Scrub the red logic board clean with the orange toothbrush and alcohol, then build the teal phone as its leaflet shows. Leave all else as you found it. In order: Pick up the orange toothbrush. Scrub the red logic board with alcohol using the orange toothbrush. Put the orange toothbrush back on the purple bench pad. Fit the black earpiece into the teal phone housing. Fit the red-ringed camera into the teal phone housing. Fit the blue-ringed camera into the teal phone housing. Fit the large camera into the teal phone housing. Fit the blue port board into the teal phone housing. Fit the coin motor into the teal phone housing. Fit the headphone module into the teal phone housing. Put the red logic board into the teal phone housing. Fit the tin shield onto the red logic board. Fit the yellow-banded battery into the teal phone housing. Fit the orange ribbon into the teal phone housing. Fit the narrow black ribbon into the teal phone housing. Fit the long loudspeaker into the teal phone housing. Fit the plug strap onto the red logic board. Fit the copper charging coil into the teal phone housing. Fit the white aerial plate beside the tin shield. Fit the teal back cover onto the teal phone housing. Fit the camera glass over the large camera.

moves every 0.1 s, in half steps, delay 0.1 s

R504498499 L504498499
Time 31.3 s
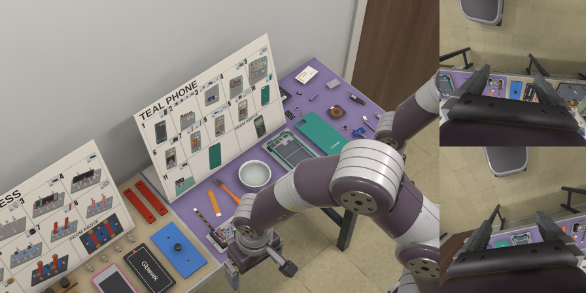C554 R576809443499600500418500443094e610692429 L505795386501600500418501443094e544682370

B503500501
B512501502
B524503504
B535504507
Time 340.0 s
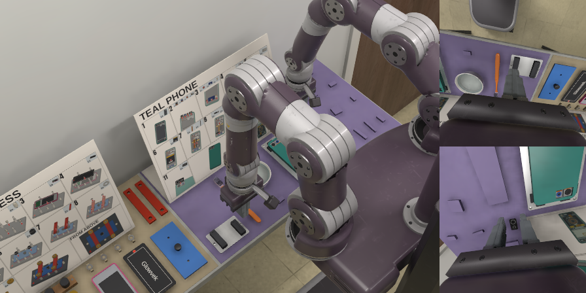C554 R538843529500600500420500440032e558721509 L499830440500600500422500437000e506703433

hold
hold
hold
R500510502500500500492
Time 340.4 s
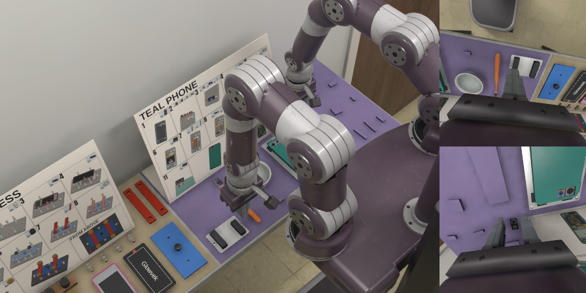C554 R538843530500600500420500440035e558722509 L499830440500600500422500437000e506703433

R499520504500500500489
R499524504
R501522504
R502520502
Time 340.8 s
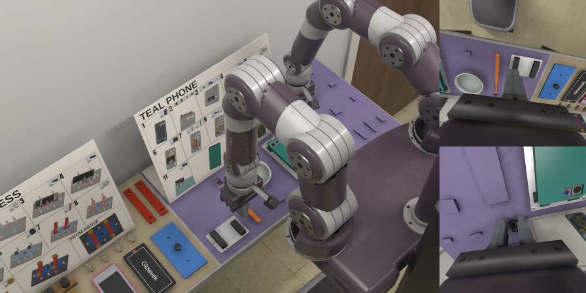C554 R537847531500600500420500440024e557725510 L499830440500600500422500437000e506703433

R502514500
R502506498
hold
hold
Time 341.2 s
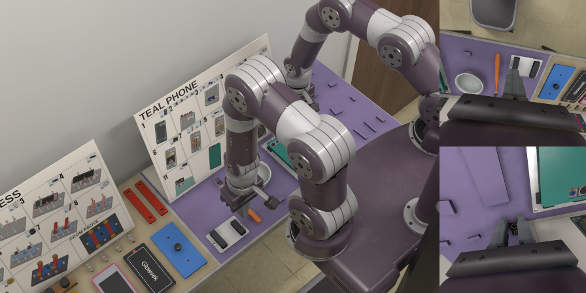C554 R538850531500600500420500440024e557728511 L500830440500600500422500437000e506703433

hold
hold
R500502500500500500496
hold
R502502498500500500496
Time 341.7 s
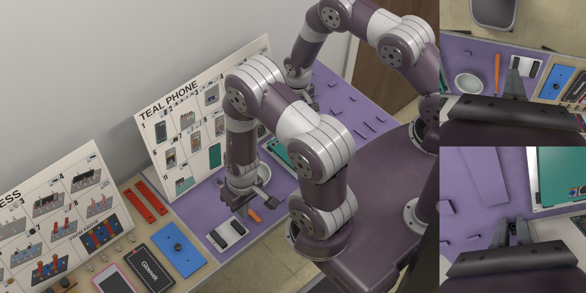C554 R537850531500600500420500439020e557728511 L499830440500600500422500437000e506703433

hold
R502502498500500500496
hold
R502498498
R502480498
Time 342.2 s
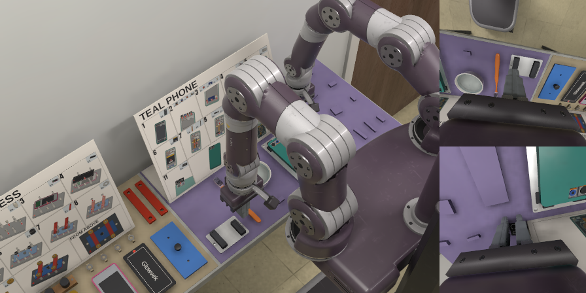C554 R537850531500600501420500440017e557728511 L499830440500600500422500437000e506703433

R501458496500504500500
R501450473500526498500
R503454449498550498500
R501470429498568500500
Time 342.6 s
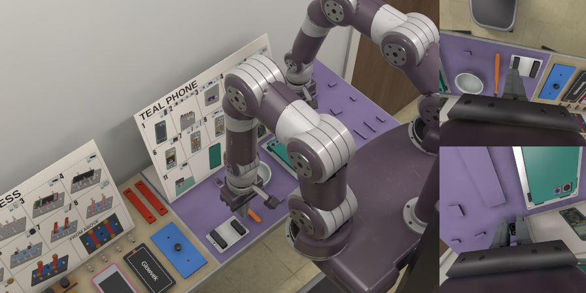C554 R537842527500600501413500451017e558721508 L499830440500600500422500437000e506703433

R499484419500580500500
R489492421500586498500
R479494431498586498500
R460494448498586500500
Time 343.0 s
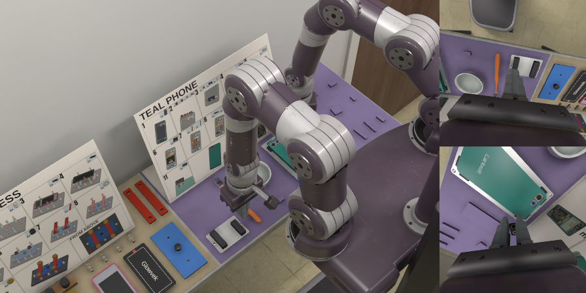C554 R536838511500600500400500508017e555715499 L499830440500600500422500437000e506703432

R440496464498586500500
R427502477498586500500
R424508486500580500500
R450522493500552502500
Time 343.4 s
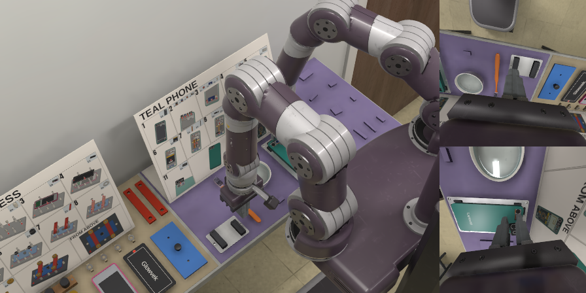C554 R522839504501600499425501567017e548716492 L499830440500600500422500437000e506703432

R477530496
R496522499
hold
R502500500500500500500
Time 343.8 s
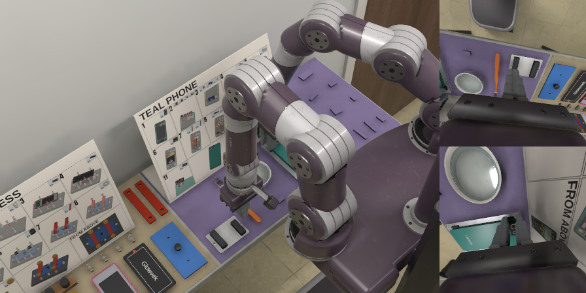C554 R517843503499600499436501577017e545722491 L499830440500600500422500437000e506703432

hold
hold
hold
R506500499
R512502498502500500500
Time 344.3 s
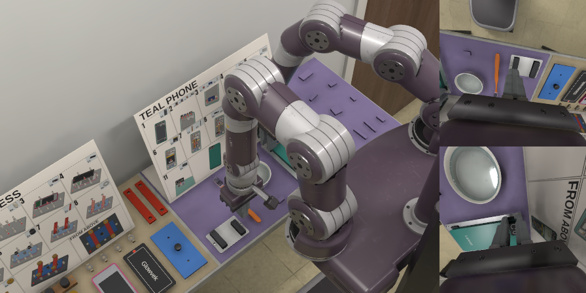C554 R517843503500600499436501577017e544723491 L499830440500600500422500437000e506703433

R512504500
R508506499
hold
R504500499
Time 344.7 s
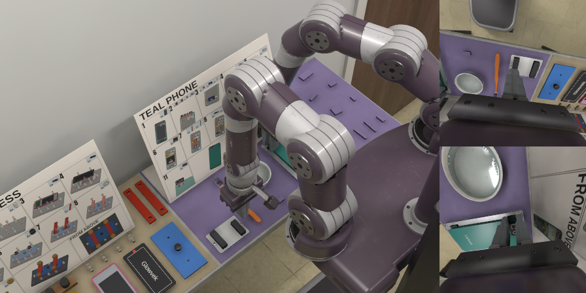C554 R519845503500600499437500577017e544723491 L499830440500600500422500437000e506703433

hold
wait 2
R504500499500500500510
R504500499500500500505
hold
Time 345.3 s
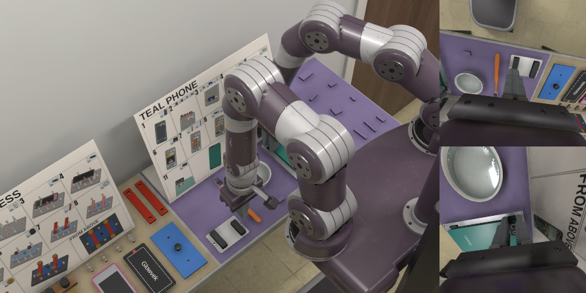C554 R519845503500600499436501577026e544723491 L499830440500600500422500437000e506703433

hold
R500496502
R500492502
R502490502
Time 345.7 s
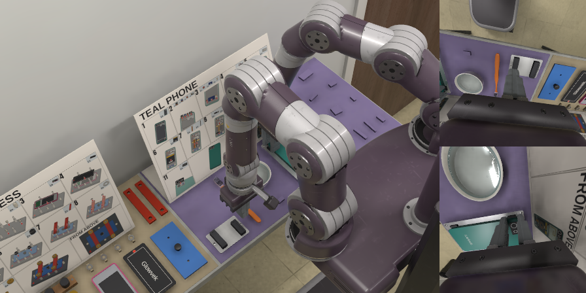C554 R519844503500600499436500577022e545723491 L499830440500600500422500437000e506703433

R507494503
R514498508500500500478
R521500516
R521502516
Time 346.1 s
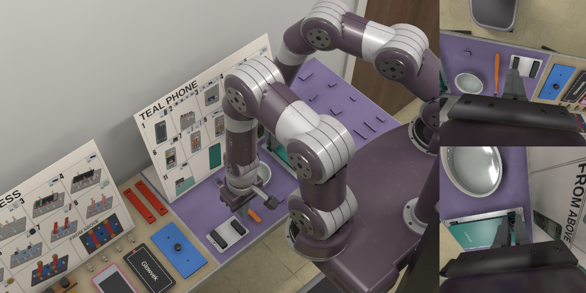C554 R521844505500600499436500577000e545722491 L499830440500600500422500437000e506703433

R512506508
R504506501
hold
hold
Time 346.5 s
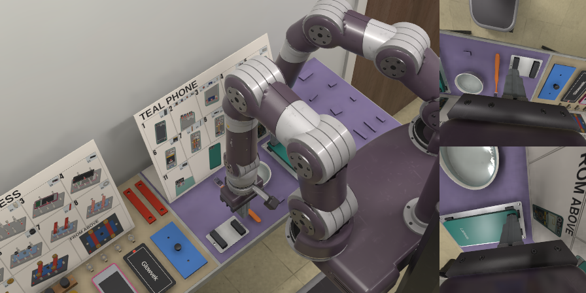C554 R522844506500600500436500577000e547722493 L499830440500600500422500437000e506703433

hold
R504496497
R504490497
R502488500
R502490500500500502540
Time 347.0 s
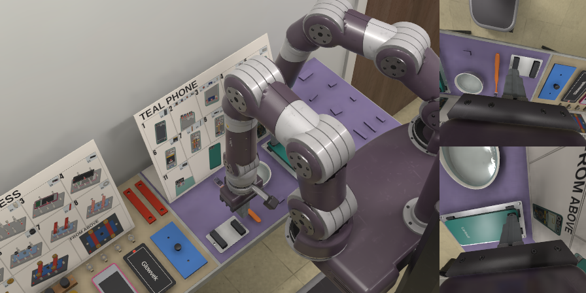C554 R523843506500600499436500577000e547721493 L499830440500600500422500437000e506703433

R502494498500500500540
R502498498500500500540
R500498500500500500540
R502498500500500500540
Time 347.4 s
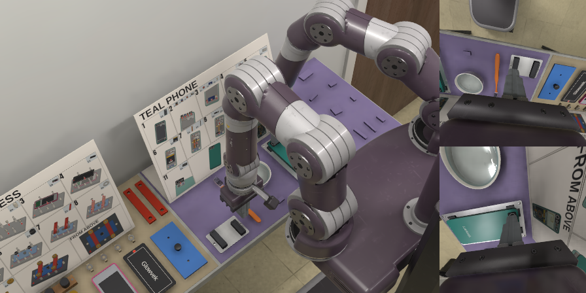C554 R523842506500600499436500577012e547720493 L499830440500600500422500437000e506703433

R502498500500500500516
hold
hold
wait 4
R502500500502500500483
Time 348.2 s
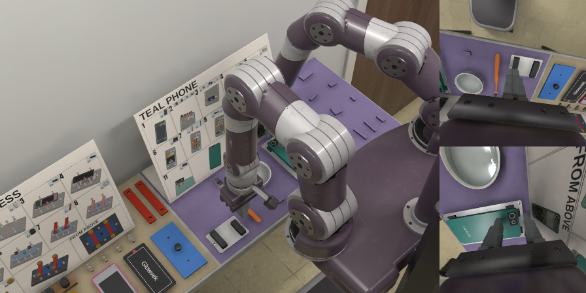C554 R523842506500600499436500577044e547720493 L499830440500600500422500437000e506703433

R502500500502500502466
R502500500500498502500
R502500500500498500489
R502504500500498500500
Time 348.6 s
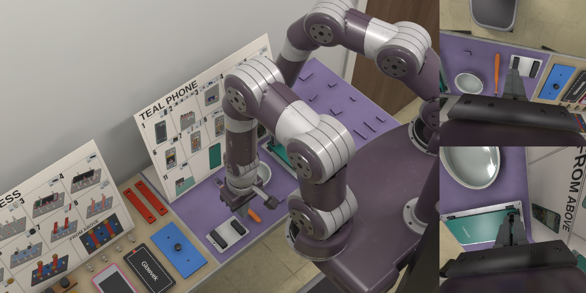C554 R523842506499600500436499577009e547720493 L499830440500600500422500437000e506703433

R502506498
R502508498
R502508500
hold
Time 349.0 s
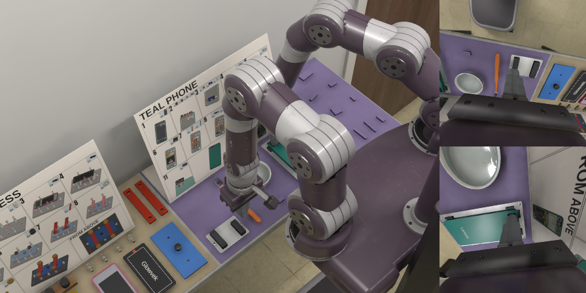C554 R522844506499600500435500576000e547722493 L499830440500600500422500437000e506703433

hold
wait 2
R502502500
R502502498500502500500
R500502498500504500500
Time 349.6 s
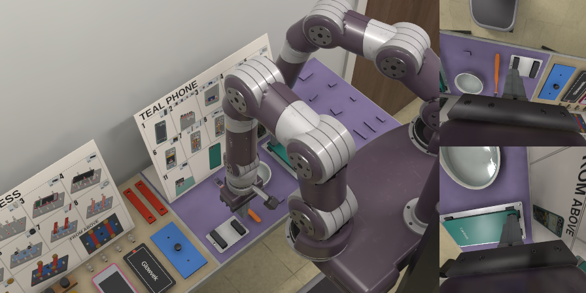C554 R522844506499600500435500576000e547722493 L499830440500600500422500437000e506703433

hold
R502502498
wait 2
R502508498
R502516498
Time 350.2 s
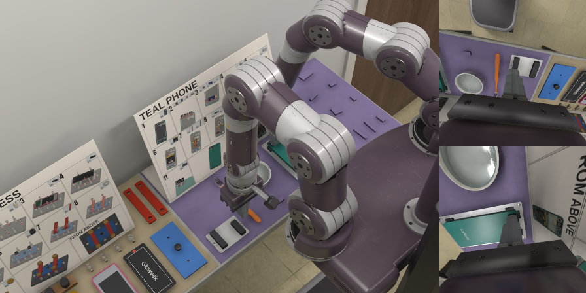C554 R522844506499600500437500577000e546722493 L499830440500600500422500437000e506703433

R502522498
R502526498
R502528498500500500500
hold
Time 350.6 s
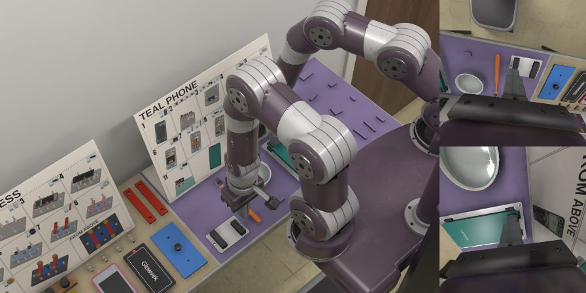C554 R522845506499600501437499577000e546723493 L500830440500600500422500437000e506703433

hold
R502508498 L498500502500500500520
R504488497498500500510 L498500502500500500540
R515456491500500500509
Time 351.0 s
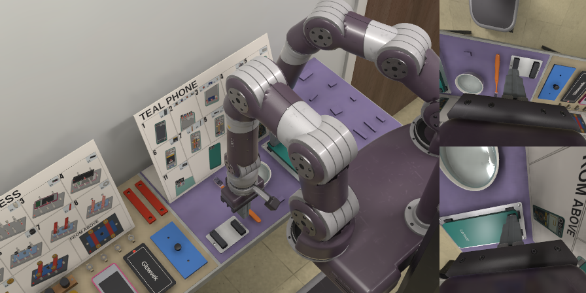C554 R522844506499600501437499577000e546722493 L500830440500600500422500437006e506703433

R529430482500500500524 L504496497500500500523
R557440465
R577462453500500500540 L504498499500500502520
R584474450500500500522
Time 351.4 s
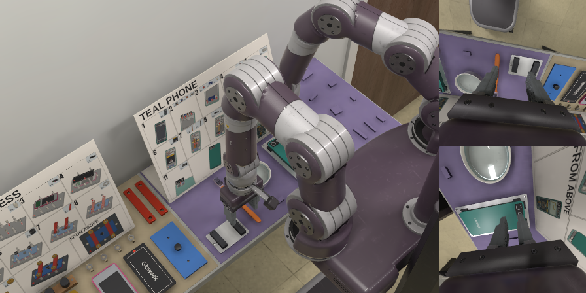C554 R528834502499600501437499577030e551711490 L499830440500600500422500437060e506703433

R584476450500500500526 L500498500500500500500
R582476450
R577480453498500498506e531472480
R559494465
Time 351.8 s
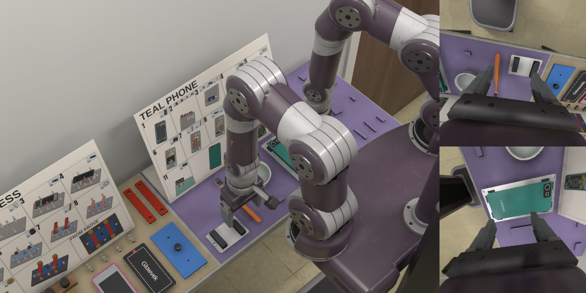C554 R546829492498600501437498577074e558702485 L499830440500600500422500437080e507703432

R539506479
R517508491
Re528508485
Re529504482
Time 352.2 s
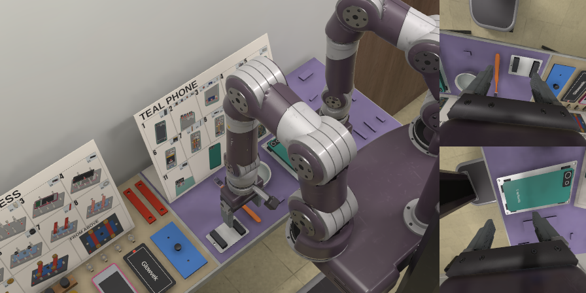C554 R554829487498600500437499577080e560702484 L499830440500600500422500437080e506703432

Re529504482
Re529504482
Re529504482
Re529504482 L504500499
Re531504482 L504500501
Re531504482
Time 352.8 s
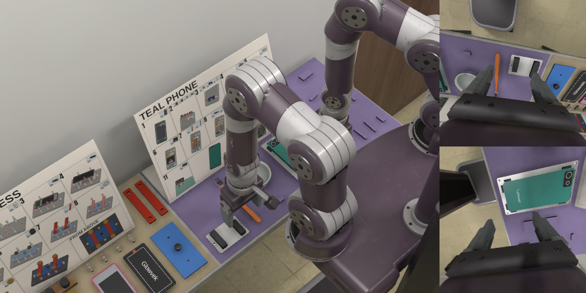C554 R554829487499600500437499577080e560702484 L500830440500600500422500437080e507703432

Re531504482
Re531504482
Re531504482
hold
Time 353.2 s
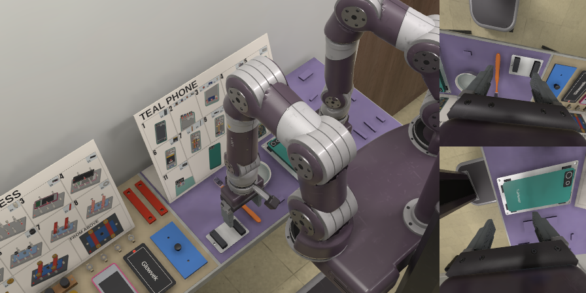C554 R554829487499600500437499577080e560702484 L500830440500600500422500437080e507703432

hold
hold
hold
hold
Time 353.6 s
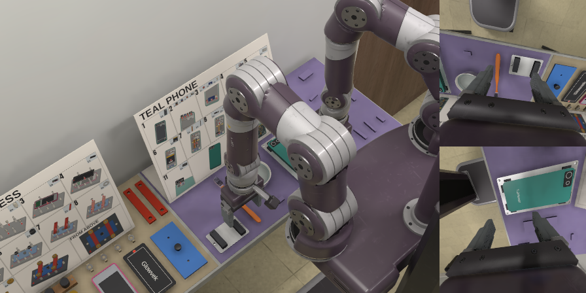C554 R554829487499600500437499577080e560702484 L500830440500600500422500437080e507703432

done
